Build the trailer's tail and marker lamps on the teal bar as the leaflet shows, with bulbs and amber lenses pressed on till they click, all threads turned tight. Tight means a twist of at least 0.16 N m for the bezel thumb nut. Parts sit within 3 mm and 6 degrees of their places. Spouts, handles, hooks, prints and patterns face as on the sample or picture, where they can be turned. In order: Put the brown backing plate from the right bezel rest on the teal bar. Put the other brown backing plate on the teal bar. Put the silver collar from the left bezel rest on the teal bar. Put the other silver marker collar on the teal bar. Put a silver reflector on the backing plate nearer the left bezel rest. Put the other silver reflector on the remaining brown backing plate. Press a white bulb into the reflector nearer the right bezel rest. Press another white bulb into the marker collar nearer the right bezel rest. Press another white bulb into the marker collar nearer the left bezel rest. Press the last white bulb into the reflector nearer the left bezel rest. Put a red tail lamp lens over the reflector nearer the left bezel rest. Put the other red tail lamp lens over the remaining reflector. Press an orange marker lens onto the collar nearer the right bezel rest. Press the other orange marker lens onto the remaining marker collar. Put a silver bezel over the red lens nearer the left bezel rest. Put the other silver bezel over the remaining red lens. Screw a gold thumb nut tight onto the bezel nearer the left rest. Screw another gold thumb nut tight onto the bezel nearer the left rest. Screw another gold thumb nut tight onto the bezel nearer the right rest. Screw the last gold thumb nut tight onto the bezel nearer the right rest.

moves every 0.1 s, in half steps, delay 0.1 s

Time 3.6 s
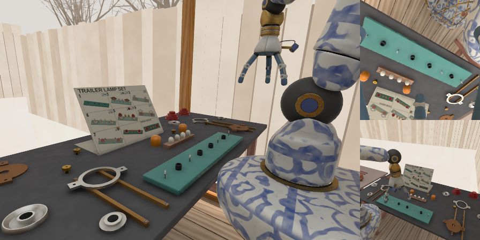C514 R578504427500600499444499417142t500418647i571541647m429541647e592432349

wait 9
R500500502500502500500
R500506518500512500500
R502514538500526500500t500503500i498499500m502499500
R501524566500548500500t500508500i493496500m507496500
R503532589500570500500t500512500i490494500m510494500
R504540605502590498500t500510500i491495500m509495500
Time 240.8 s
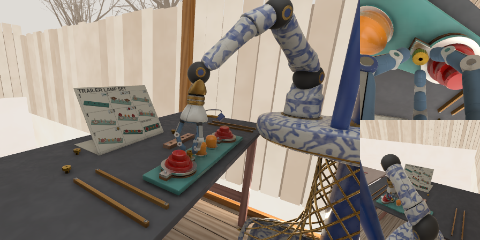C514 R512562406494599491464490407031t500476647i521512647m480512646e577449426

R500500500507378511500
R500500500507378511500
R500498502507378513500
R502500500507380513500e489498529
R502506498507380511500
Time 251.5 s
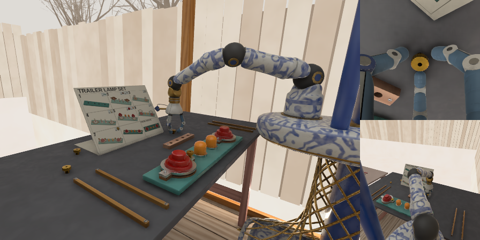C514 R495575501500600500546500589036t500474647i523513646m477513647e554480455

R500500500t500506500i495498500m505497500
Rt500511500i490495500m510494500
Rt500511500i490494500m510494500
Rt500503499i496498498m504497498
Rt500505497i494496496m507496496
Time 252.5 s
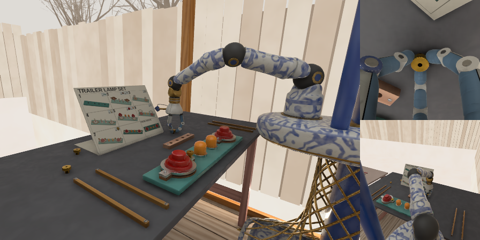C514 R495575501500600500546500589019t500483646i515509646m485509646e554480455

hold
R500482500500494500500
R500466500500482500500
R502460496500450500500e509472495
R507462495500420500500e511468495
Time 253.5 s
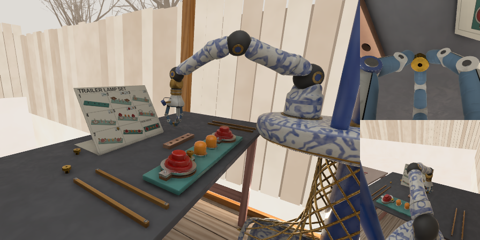C514 R497563497500600500450500587019t500483646i515509646m485509646e559466455

R514476481500404500500e516466500
R514480483500422498500i493494496m509494495
R510486485500446498500
R505492492500472500500
hold
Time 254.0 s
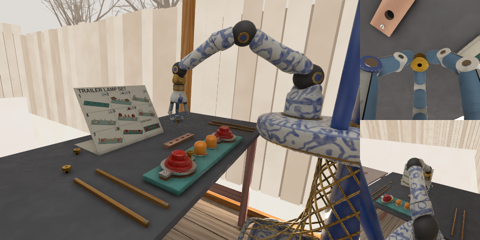C514 R500558493500600500406500535019t500483646i515509646m485509646e563459455

hold
hold
B500501500
B499504500
B497509500
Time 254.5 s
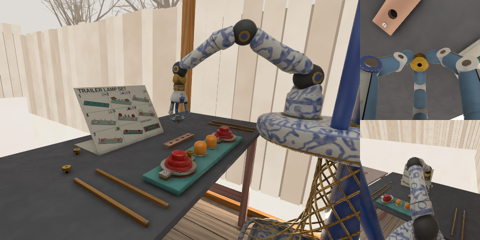C514 R500558492500600500406500534019t500482646i515508646m485509646e563459455

B495513500
B494518500
B493522500
B492526500
B491530500
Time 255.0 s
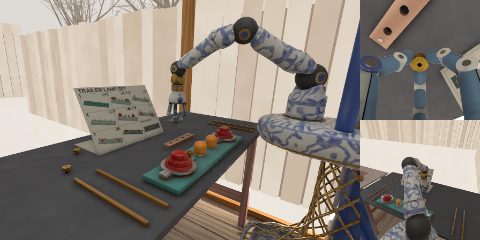C514 R497558482500600500406500534019t500482646i515508646m485509646e560459445

B490534500
B488536500
B487539500
Rm508493496 B487541499
B487543499
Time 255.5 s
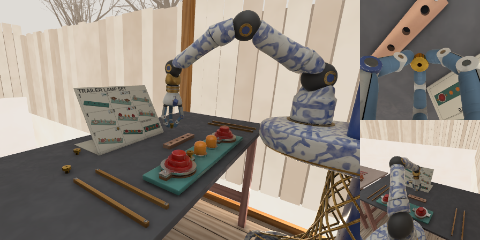C514 R492558463500600500406500534019t500482646i515508646m485509646e554459425

B486544500
B486545500
B486546500
B486546500
B485545500
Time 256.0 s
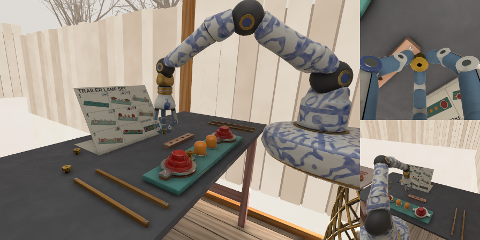C514 R485558439500600500406500534019t500482646i515508646m484508646e547459401

B486543500
B487541500
B488540500
B488538499
B489535499
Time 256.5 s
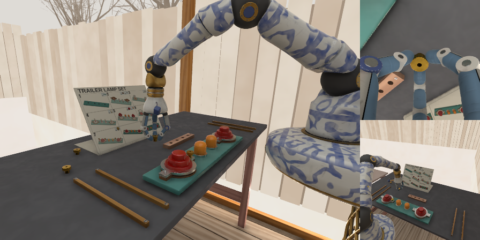C514 R479558417500600500406500534019t500482646i515508646m484508646e541459379

B490531500
B491527500
B492523500
Ri493494496 B494519500
B495515500
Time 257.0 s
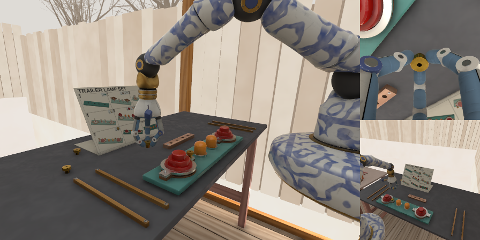C514 R475558403500600500406500534019t500482646i515508646m484508646e537459365

B497511500
B498506500
hold
hold
hold
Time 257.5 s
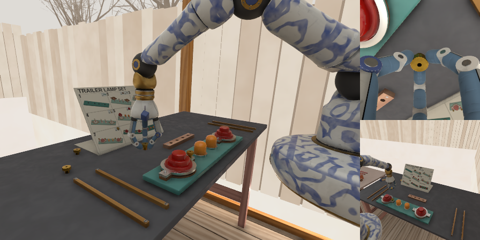C514 R474558400500600500406500534019t500482646i515508646m485508646e537459362

hold
R505490494500482500500
R509478489500462500500
R516466481502436500500
R518464476502414498500
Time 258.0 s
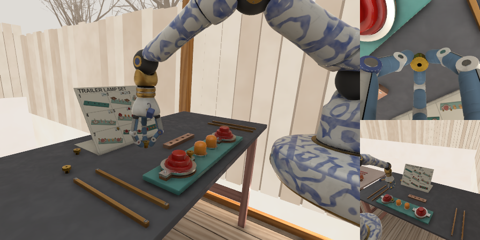C514 R476554398500600500400499508019t500482646i515508646m485508646e539454362

R523472468502400498500
R528486465502396498500e526464499
R528494463500394496500e524470498
R528496463500394496500
R528498465500396496500
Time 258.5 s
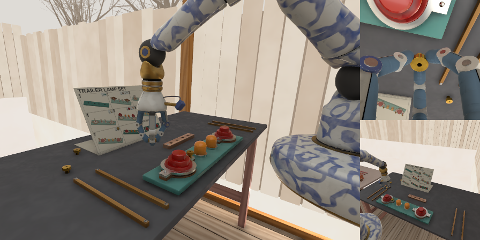C514 R482550389500600502435501424019t500482646i515508646m485508646e547444363

R530498463502396496500
R532500461500394496500
R530502461500396496500
R527518467500404496500e512490505
R521534472500416496500e498502504
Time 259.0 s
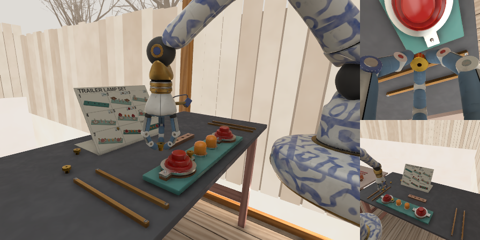C514 R490552379501600503522503403019t500482646i515508646m485508646e552439365

R512546485500450498500e485512505
R504544496498482500500e481518504
R502530500
R500510500
hold
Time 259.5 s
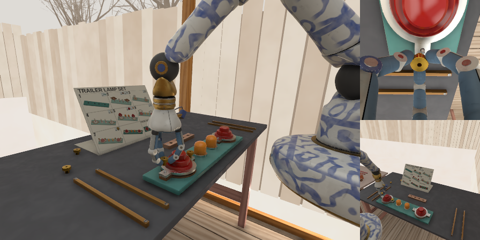C514 R492560377502600503544502410019t500482646i515508646m485508646e549442366

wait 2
R504500498500500502500
R506500497
R506500497498500502500
R504502496
R502506498
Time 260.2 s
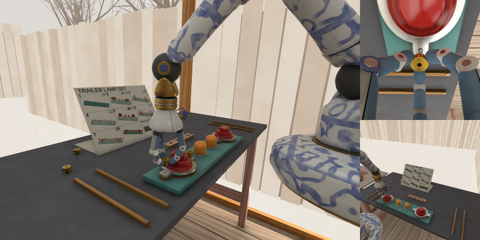C514 R493561377500600502544502410019t500482646i515508646m485508646e550441366

R500510500
R500512502
R500512502
R500510500t500509496i494494497m507494496
R500510500
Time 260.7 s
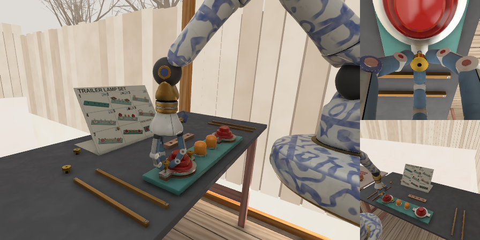C514 R493564376500600502544501410019t500482646i515508646m485508646e548443366

R502510500
R502508500
hold
hold
R500498500502546500500t500510496i492493496m509492495
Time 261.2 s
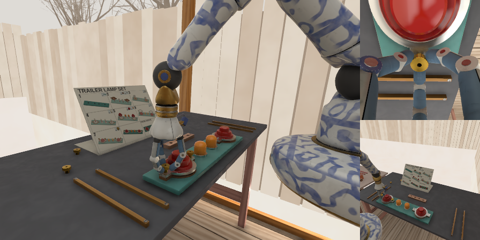C514 R493565376500600502544501410019t500482646i516508646m484508646e548443367

R500496500504592498500t500511495i491493495m510492494
R498496500506610499500m510491494
R500498500508612499500e494514443
R500496500512614501500
R500498500514612503500
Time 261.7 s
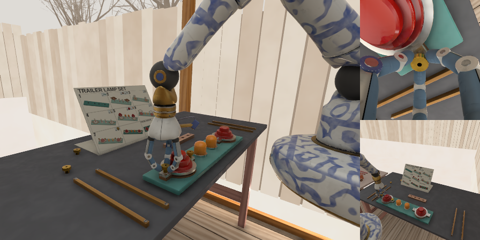C514 R493565376504600505463507407019t500483646i515508646m484508646e546446354

R500498500510612505500
R502498500507612509500
R502498500507612509500e498516456
R502498500507612509500
R502498500507612509500
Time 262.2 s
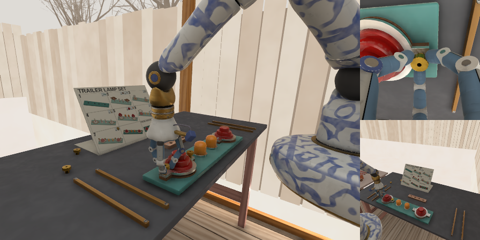C514 R492565376506599509402507484019t500483646i515508646m484508646e545451343

R502498502507612511500e500522460
R502498500507612511500
R502498500507614509500
R502498500505614509500
R502498500507612511500e500528464
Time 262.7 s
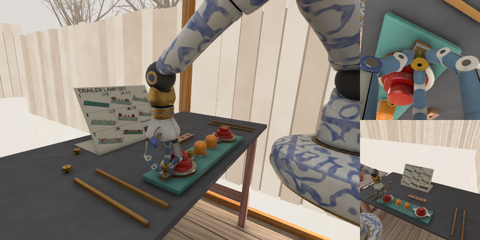C514 R492565376506599509436497577019t500483646i516508646m484508646e545457334

R502498500507612511500
R502498500507612509500
R502498500507612509500e499532468
R502498500507612511500
R502500500507612511500
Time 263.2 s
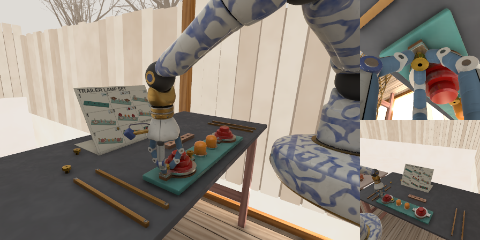C514 R493565376506599509532490594019t500483646i516508646m485509646e545464325

R502500500507612509500i489493494e501532474
R502498500507612509500
R502498500507612511500e500534478
R502500502507612511500
R502498500507604509500t500508497i492495496m507493496
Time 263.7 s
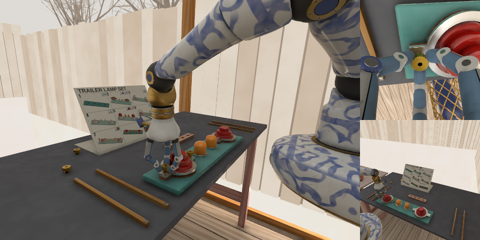C514 R493565376505599508598493521019t500483646i516508646m485508646e545472319

R500494500504568504500t500503499i497498499m502498499
R500490500t500499500i501500500m500501500
R500490502i501501500m499501500
Rt500499499i502501499m499501499
R500498500500500500500t500498499i502501499m498501499
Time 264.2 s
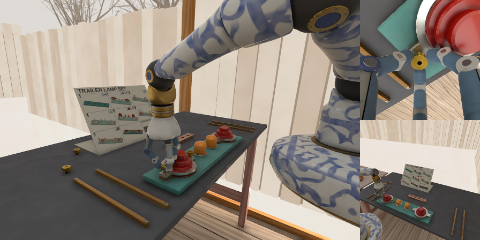C514 R493564376506599508598496480023t500481646i517509647m483510646e545473319

Rt500497500i503502500m497501500
R500498500500492500500t500498500
R500492500498450496500e502490502
R500486498495406491500t500499500i501501500m499501500e505474509
R500488498493384489500e504466517
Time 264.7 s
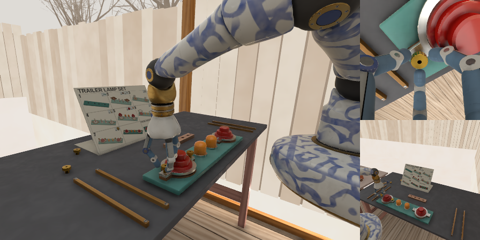C514 R493563376506599509600494504029t500478646i520511646m481511646e546471320

R500494500493378489500t500499501e502464522
R500498502493378489500t500499501
R500500500493378489500m499500501
R500500500493378489500i500501501e501468526
R500498500493378489500
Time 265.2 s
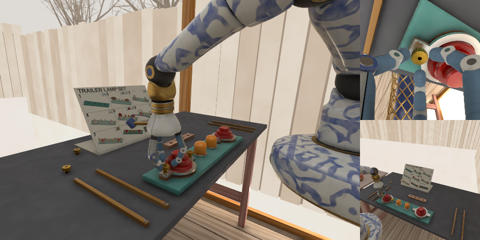C514 R493562376506599509540490591031t500476647i520511646m479512647e546461326

R500498500493378489500
R500498500493378489500e501472532
R500500500493378489500
R500500500493378489500
R500498500493380489500
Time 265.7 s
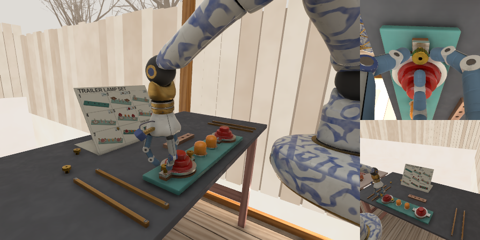C514 R493562376506599509435497576032t500476647i521512647m479512647e546453335

R500498500493380489500e501478534
R500500498493378489500
R500500500493378489500
R500498502493378489500
R500498500493378489500e502486536
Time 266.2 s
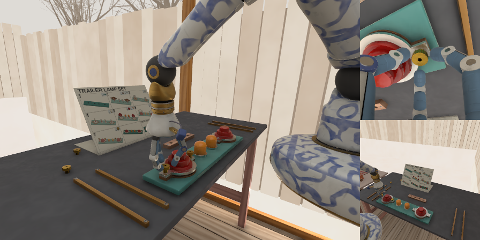C514 R493562376506599509403508476032t500476647i521512647m479512647e547447346

R500498498493380489500
R500500498495380489500
R500500500493378489500
R500500500493378489500
R500498500493378489500e500492536
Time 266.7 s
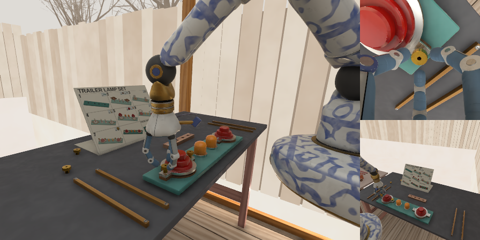C514 R493562376506599509480510402032t500476647i521512647m479512647e547444357

R500500500493378489500
R502506500493378489500
R502512502493380489500t500503500i497498500m503498500
R502514502493380491500t500506500i495497500m505497500e496504536
R502514502493386491500i495497500m505497500e496506538
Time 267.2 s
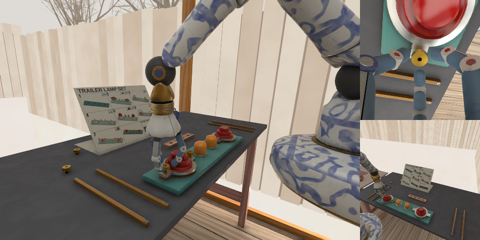C514 R493563376506599509579500439028t500478647i519511647m480511647e547444367

R502508500497428494500t500506500i495497500m506497500e499504530
R500502500498474498500t500501499i497498499m504499499
Rt500505498i494496497m506497497
Rt500509495i489493493m511494493
R500500500500508502500t500512495i486491492m514492492
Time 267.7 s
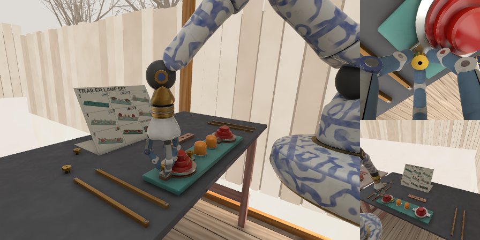C514 R493565376506599509597496478020t500482647i515509647m485509647e546445371

R500500500504548504500t500510496i488493494m511494494
R500500500505594509500t500509496i489493494
R500500502507618511500t500510496i488493494m511493494
R500500502507622511500t500511495i487492492m512492493e496504455
R500500502507622509500
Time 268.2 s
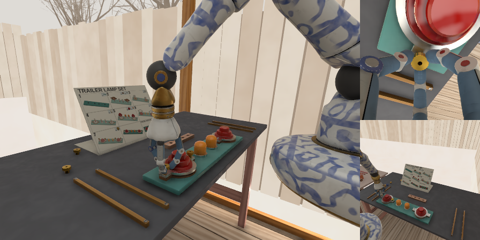C514 R493565376505599509562504422019t500482647i515509646m485509646e546445363

R500500500507622509500i487492493
R500500502507622511500
R502500502507622511500e498510456
R502500502507622511500
R502500500507622511500
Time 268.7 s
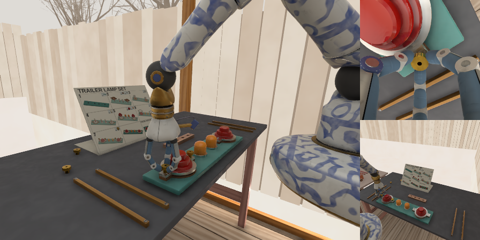C514 R493565376506599509457510410018t500482647i514509646m485509646e546447353

R502500500507622511500
R502500502507620509500e496518455
R502500502507620509500
R502500500507622511500i489492494m513491493
R502500500507622511500e500524456
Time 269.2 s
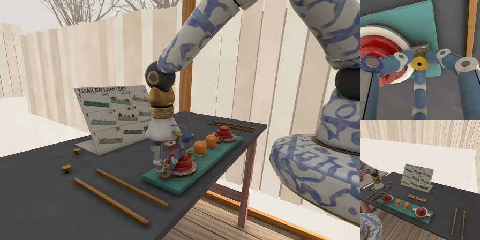C514 R492565376506599508400506500018t500483647i514509646m485509646e545451342

R502500500507622511500
R502502500507622509500
R502500500507622509500
R502500500509620509500e498530460
R502502500509622511500
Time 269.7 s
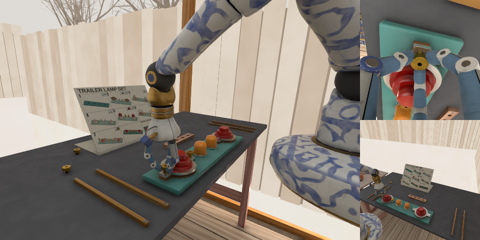C514 R492565376506599508456496590018t500483646i514509646m485509647e545458332

R502502500507622511500e500534462
R502500502507622511500
R500502502507622511500
R500502500507622511500
R500502500507622509500e501538470
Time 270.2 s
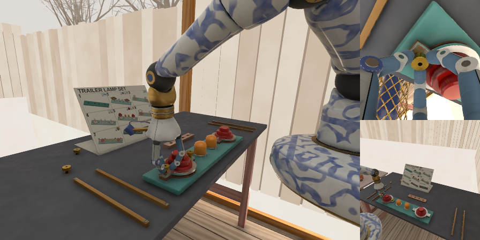C514 R493565376505600508561491579018t500483646i514509646m485509647e545466324

R500502502509622509500
R502502502509622511500
R502500502507614511500t500508497i492493496m510492495e500532480
R500496502503572506500t500503499i497498499m503497499
R500492502t500500499i500501500m500501500
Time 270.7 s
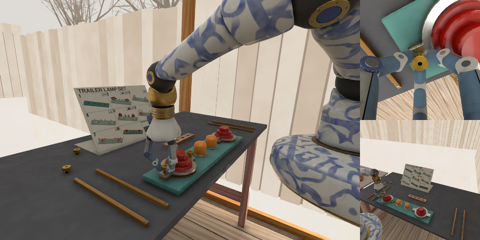C514 R493565376505600508599496485019t500482647i515509646m485508647e545474318

R500492502502504500500t500499500i501501500m499501500
Rt500499499i502501499m499501499
Rt500498500m499500499
Rt500496500i503502500m497501499
Rt500497500i503501500
